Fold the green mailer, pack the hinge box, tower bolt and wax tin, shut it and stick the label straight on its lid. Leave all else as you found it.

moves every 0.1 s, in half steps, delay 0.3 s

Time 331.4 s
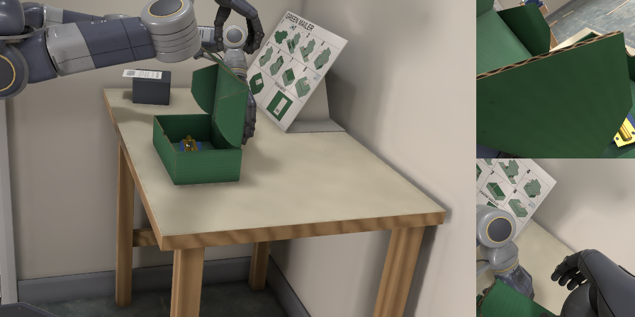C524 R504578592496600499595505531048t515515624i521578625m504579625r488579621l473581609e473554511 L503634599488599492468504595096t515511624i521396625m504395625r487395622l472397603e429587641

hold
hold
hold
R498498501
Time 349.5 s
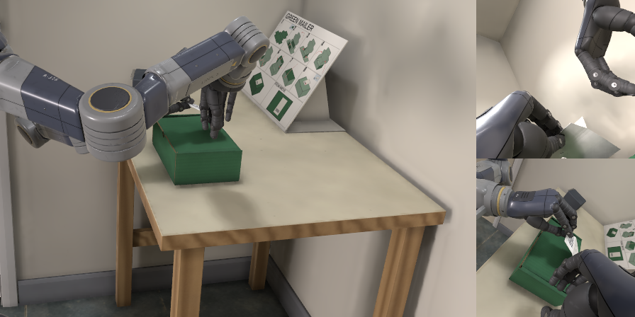C524 R494609539500600500471500596031t515524625i521570626m504570626r488570621l473572609e458580459 L479608571577528557473596491000t515457624i519447626m504446625r488453621l473451609e387640601

hold
R500500517
R503502535 L496500501500502500500
R506506558 L493504503500506500500
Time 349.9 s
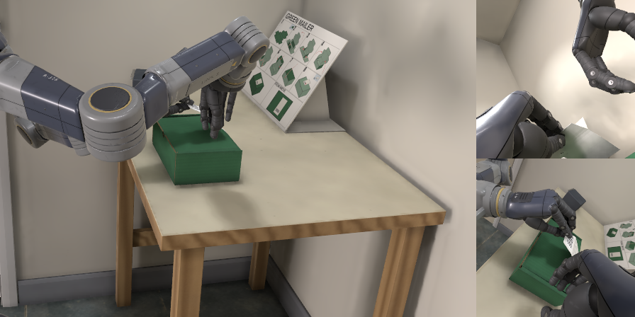C524 R494609539500600500471500596031t515524625i521570626m504570626r488570621l473572609e458580459 L479608571577528557473596491000t515457624i520448626m504446625r488453621l473451609e387640601

R509508576 L493506503500508500500
R509510587499500498500e521492574 L493510503
R509510587e519488579 L494516502500504500500
R507514581e512494573 L491524499
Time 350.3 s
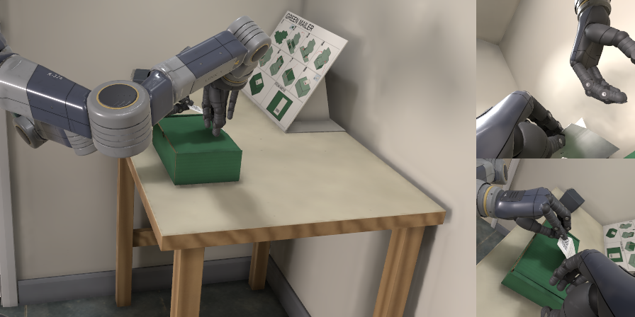C524 R496610548500600500471500596031t515524625i521570626m504570626r488570621l473572609e462580469 L479609571579528555472596492000t515457624i520448626m504446625r488453621l473451609e384642602

R499520574 L488528498t504483493r500501500
R490528562 L488530496
R481534551 L488530496
R482534535 L490526497
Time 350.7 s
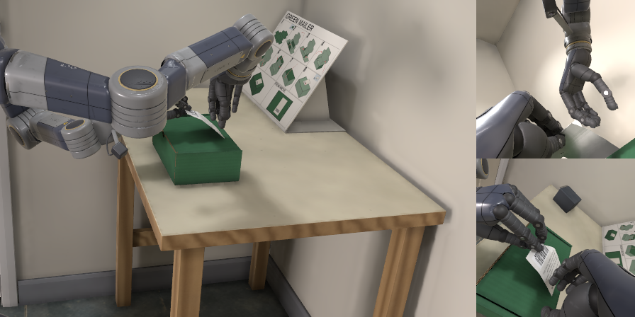C524 R498614569500600499471501596031t515524625i521570626m504570626r488570621l473572609e465578485 L477614571580528553472596493000t515457624i520448626m504446625r488454621l473451609e380643602

R486530525 L493518499
R490526513 L496508500
R495522504
R497516499
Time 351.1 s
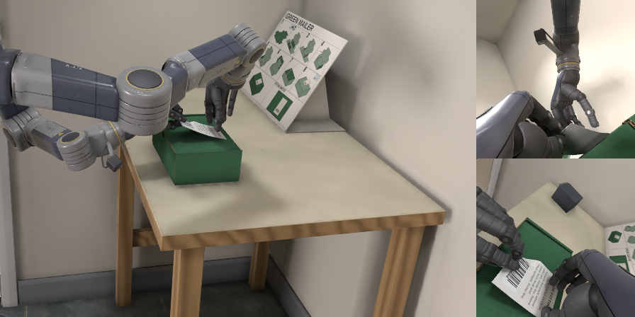C524 R495621577500600499471501596031t515524625i521570626m504570626r488570621l473572609e464582491 L475620570580528553472596493000t515457624i520448626m504446625r488454621l473451609e377645602

R497510497
R499512496
Re501500502
hold
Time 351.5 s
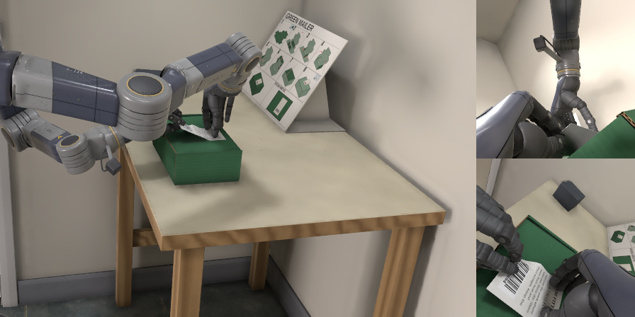C524 R495624578501600500471500596030t515524625i521569625m504569625r488570621l473572609e464584491 L475620570580528553472596492000t515457624i520448626m504446625r488454621l473451609e377644602

hold
Lt502487495i500511496m500503499
Lt501496499i500504499m500501500
Lt500501500i500499500m500499500r500499500l500499500
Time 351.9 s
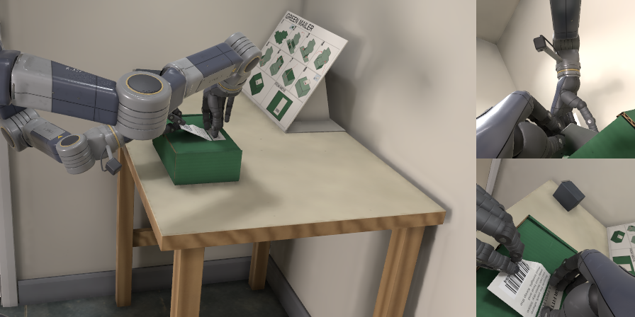C524 R495624578501600500471500596030t515524625i521569625m504569625r488570621l473572609e464583490 L475620570580528553472596492000t515457624i520448626m504446625r488454621l473451609e377644602

Lt500502500i499498500m500498500r500497500l500497500
Lt500503500i499496501m500496500r500496500l500496500
Rm501500500 Lt500504500i499494501m500495500r500495500l500495500
Lt500509500i500492499m500493500r500491500l500491500
